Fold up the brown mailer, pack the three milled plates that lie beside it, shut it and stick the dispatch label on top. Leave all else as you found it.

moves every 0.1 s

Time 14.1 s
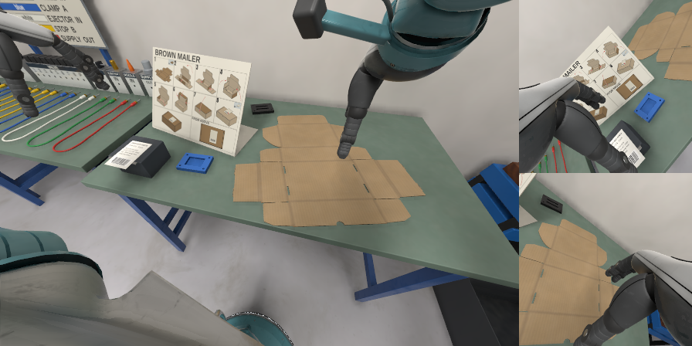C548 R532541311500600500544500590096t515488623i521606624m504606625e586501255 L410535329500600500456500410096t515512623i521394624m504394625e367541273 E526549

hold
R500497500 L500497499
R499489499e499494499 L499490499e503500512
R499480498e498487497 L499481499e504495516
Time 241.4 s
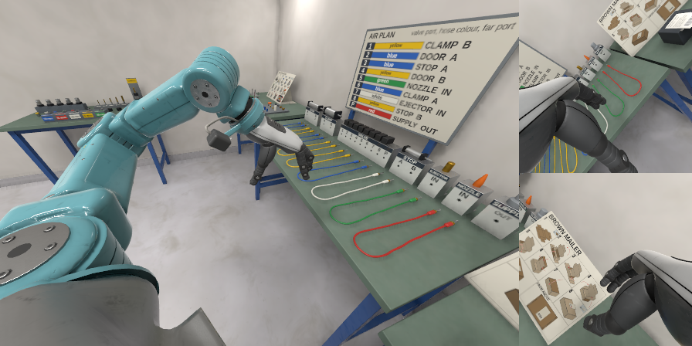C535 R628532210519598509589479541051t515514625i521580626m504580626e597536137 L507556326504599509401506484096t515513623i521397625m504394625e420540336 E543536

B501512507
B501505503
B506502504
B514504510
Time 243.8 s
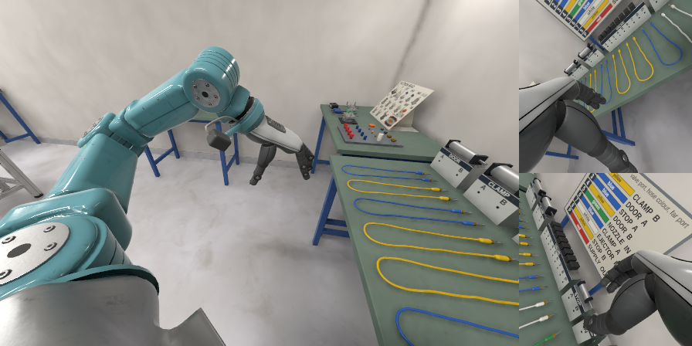C535 R628532210519598509589479541051t515514625i521580626m504580626e597536138 L507556326504599509401506484096t515513622i521396625m504394625e418540336 E543536

hold
hold
hold
hold
hold
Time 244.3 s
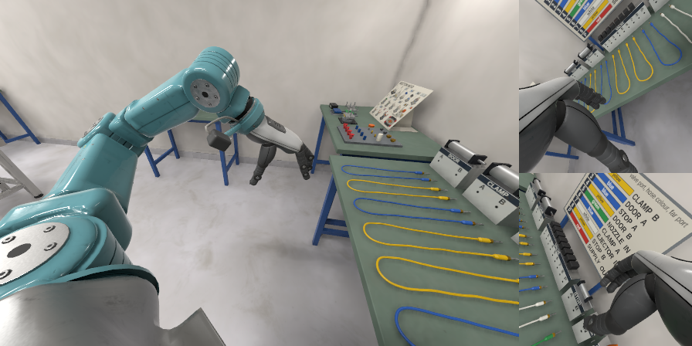C535 R628532210519598509589479541051t515514625i521580626m504580626e597536139 L507556326504599510401506484096t515513622i521396625m504394625e418540337 E543536

E496500
E482500
E458500
E429500
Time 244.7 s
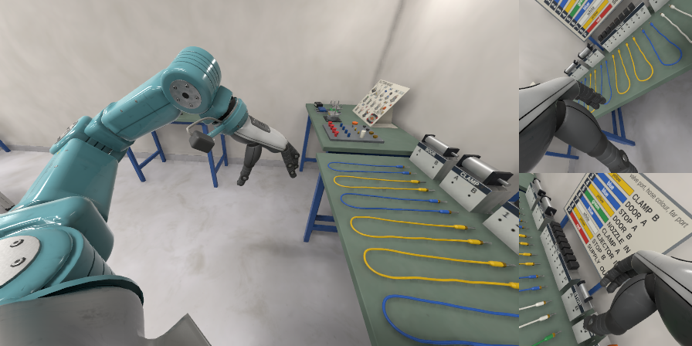C535 R629532225518598511584479551051t515514625i521580626m504580626e606536150 L497556327503599510404506474096t515513622i521396625m504394625e407540328 E537536

E401500
E376500
E357500
E344500
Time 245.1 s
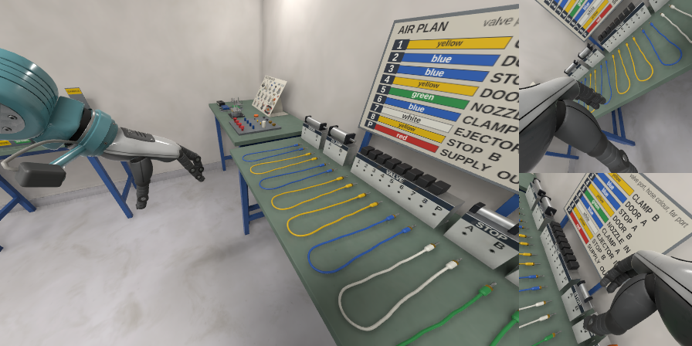C535 R611532295510598519544479587051t515514625i521580626m504580626e631536220 L445556313497599510432506427096t515513622i521396625m504394625e368540266 E505536

E337500
E338500
E346500
E360500
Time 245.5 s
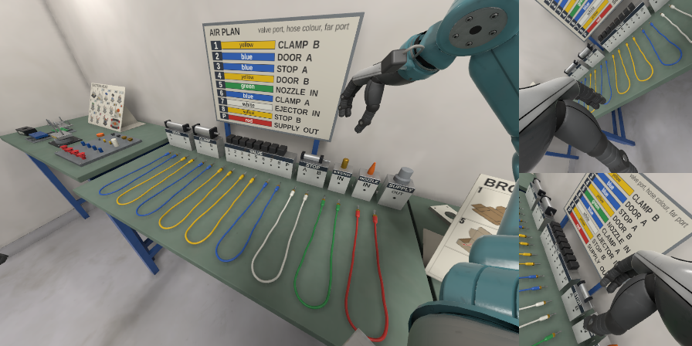C535 R540532355495598520477479595051t515514625i521580626m504580626e604536310 L402556259491599506496506400096t515513622i521396625m504394625e374540174 E464536

E381500
E407500
E437500
hold
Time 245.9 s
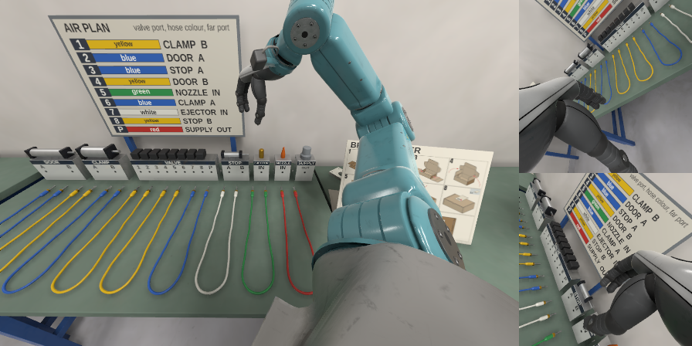C535 R487532362488598517442479579051t515514625i521580626m504580626e563536346 L398556221490599502535506406096t515513622i521396625m504394625e405540131 E442536

hold
hold
hold
hold
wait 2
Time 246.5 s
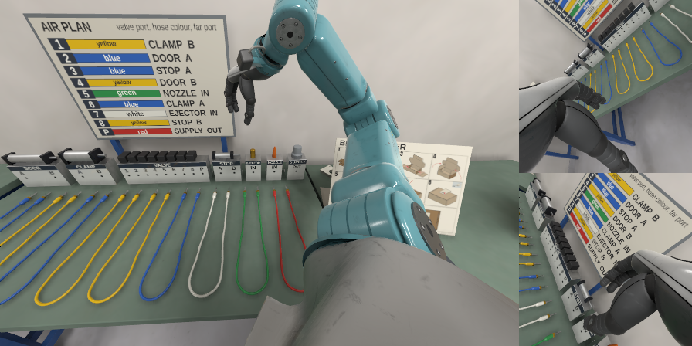C535 R483532362487598517440479577051t515514625i521580626m504580626e560536348 L398556218490599502538506407096t515513622i521396625m504394625e408540129 E440536

R514510506499507497500
R528521513498514493500
R535526516498516492500
R535526515498516491500
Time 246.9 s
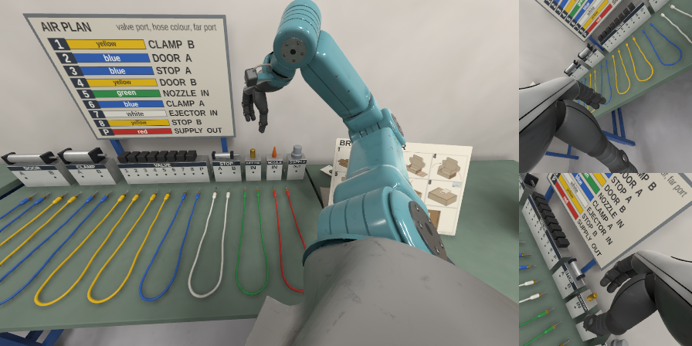C535 R495541367499599515453486587051t515514625i521580626m504580626e564540346 L398556218490599502538506407096t515513622i521396625m504394625e408540129 E440536

R534525515498516491500
R534525516498517491500
R535525516498517492500
R535525516498516492500e517505488 Le500500499
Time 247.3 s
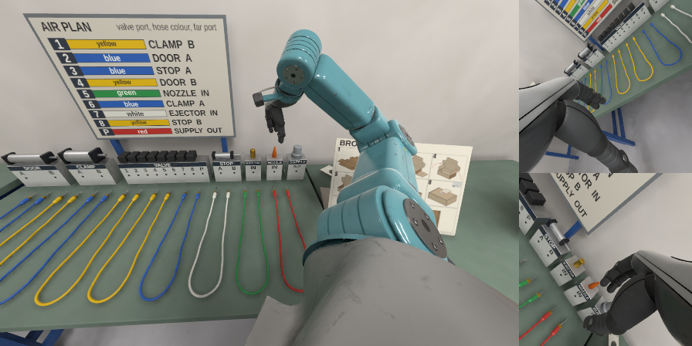C535 R511552373514598510475493597051t515514625i521580626m504580626e570546342 L398556218490599502538506407096t515513622i521396625m504394625e408540129 E440536

R534525516498516491500e518501488
R534525516498516491500e516498488 Le500499499
R534525516498517492500e514499489
R534526516498517492500e512495489
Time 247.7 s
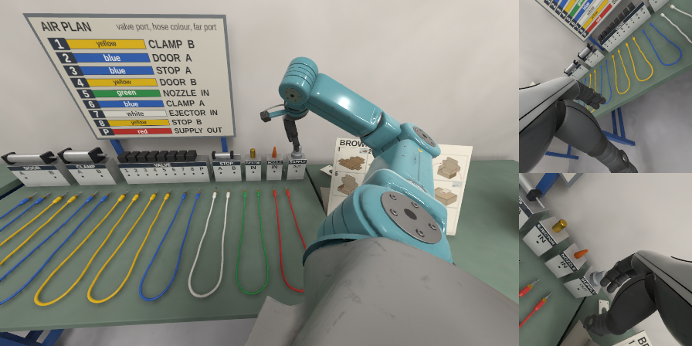C535 R526562380528596502499499600051t515514625i521580626m504580626e577546337 L398556218490599502538506407096t515513622i521396625m504394625e408540128 E440536

R535526516498516492500e513488488
R536526516498515492500e513485488
R535525516499514493500e512481488
R535525514499512494500e509480489
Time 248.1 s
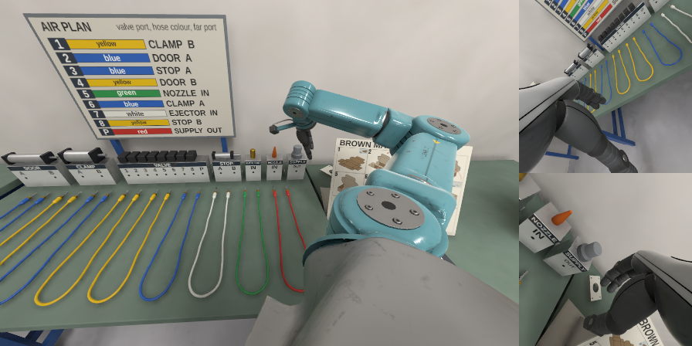C535 R541573386537592492521501598051t515514625i521580626m504580626e582539332 L398556218490599502538506407096t515513622i521396625m504394625e408539128 E440536

R534525512499509495500e509486489
R532524510500506497500
R531523509
R530521507
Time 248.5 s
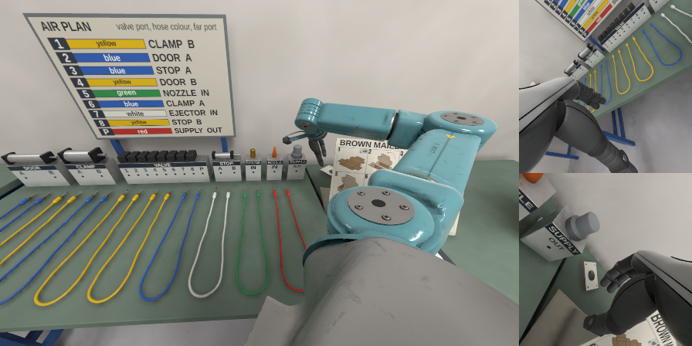C535 R555583390540591488528500596051t515514625i521580626m504580626e586535327 L398556218490599502538506407096t515513622i521396625m504394625e408539128 E440536

R528516505500500500500
R525511503
R522505501
R520501500
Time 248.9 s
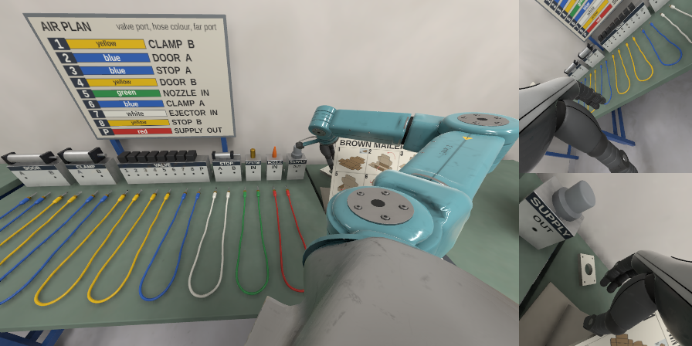C535 R566587391540591488528500596051t516514625i521580626m504580626e590534322 L398556218490599502538506407096t515513622i521396625m504394625e408539128 E440536

R519500499
R519501499
R519500499
R520500499t499499500
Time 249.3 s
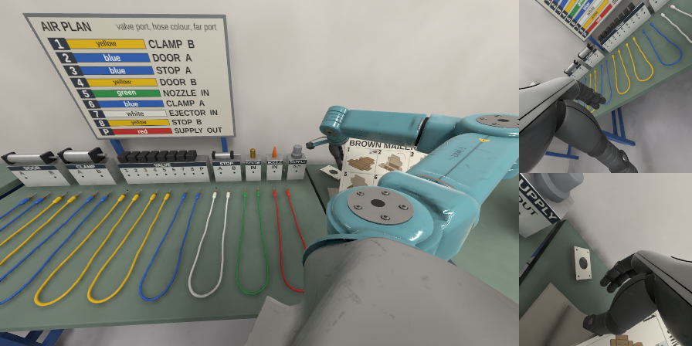C535 R574587391540591488528500596051t516514625i521580626m504580626e593533317 L398556218490599502538506407096t515513622i521396625m504394625e408539128 E440536

R519500499t499499499e507501488
R519500499t498499499e506502489
R519500500e506501489
R516500500
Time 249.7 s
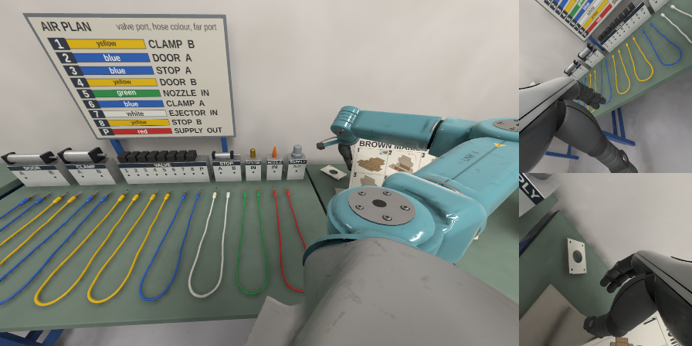C535 R582587391540591488528500596052t515513624i521580626m504580626e595533312 L398556218490599502538506407096t515513622i521396625m504394625e408539128 E440536

R501499501501501500500
R485499502501502501500
R477497503502506504500t501500501
R477495503504510508500
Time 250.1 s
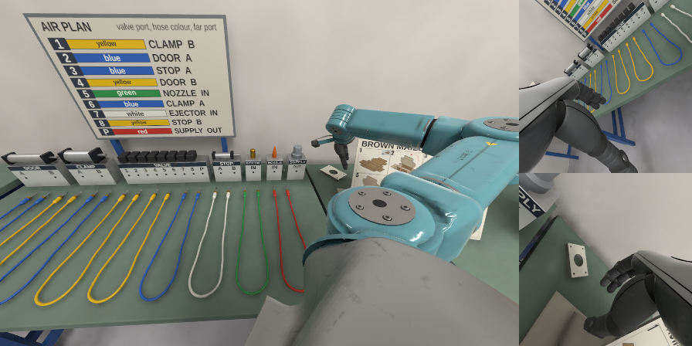C535 R576587392536593488534499594052t515512624i521580626m504580626e594534315 L398556218490599502538506407096t515513622i521396625m504394625e408539128 E440536

R478493503505512510500
R479493503505513510500t500501500
R480494502505513510500
R481494502505513509500
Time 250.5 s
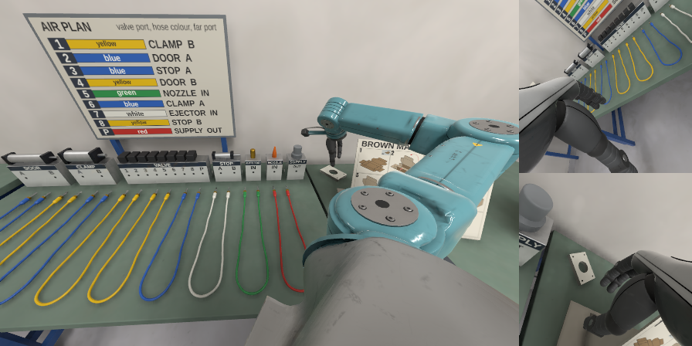C535 R567584393519598490551498586052t515513625i521580626m504580626e592536319 L398556218490599502538506407096t515513622i521396625m504394625e408539128 E440536

R481494502505513509500
R482494502504512509500
R488496501503507506500
hold
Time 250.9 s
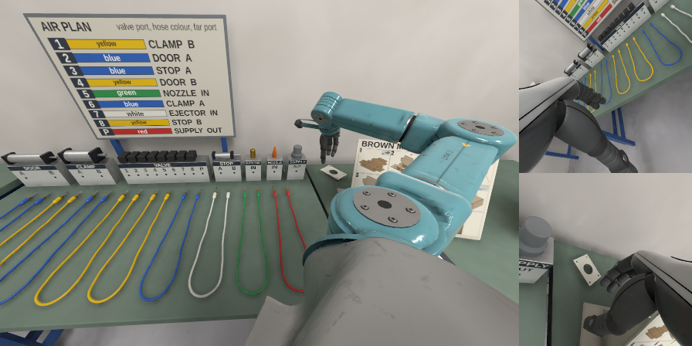C535 R560582394508599494562500578051t515513625i521580626m504580626e590537322 L398556218490599502538506407096t515513622i521396625m504394625e408539128 E440536

hold
hold
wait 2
R506505518500504500500t500495500i500505500m500506500e493505510
R512509536500509501500t500489500i500511500m500511500
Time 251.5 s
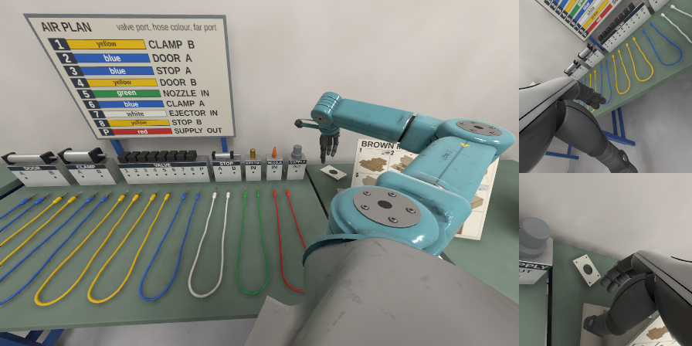C535 R561583396508599493564500577054t515513625i521581626m504581626e589538324 L398556218490599502538506407096t515513622i521396625m504394625e408539129 E440536

R514511545500510501500t500484500i500515500m500516500
R516512544501510500500t500483500i500517500m500517500
R519514539502509500500t500484498i500512499m500516499
R522516535502508500500i500509498
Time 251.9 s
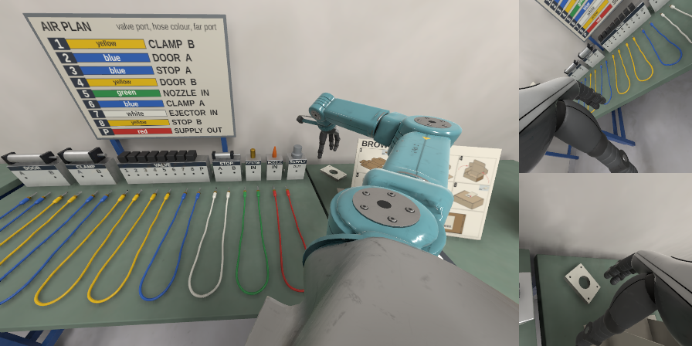C535 R568588414505600492575501567095t515492624i521602625m504602626e579539335 L398556218490599502538506407096t515513622i521396625m504394625e408539129 E440536

R525520529501506500500i500504499
R528523523501505499500m500501500
R531524518501504499500
R531525515501503500500
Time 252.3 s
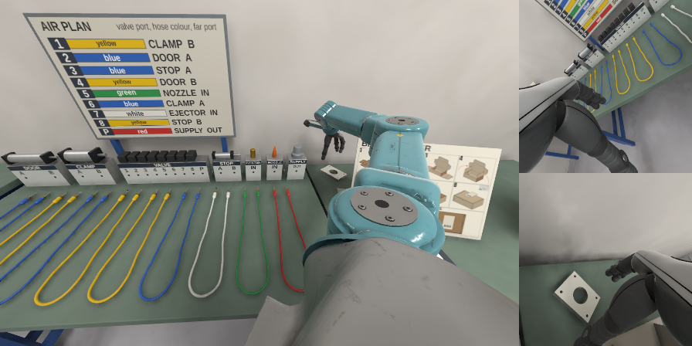C535 R579597424505600492580501560096t515488623i521606624m504606625e572541341 L398556218490599502538506407096t515513622i521396625m504394625e408539128 E440536

R527528513501502500500
R522530510
R516532506501501499500
R511530503
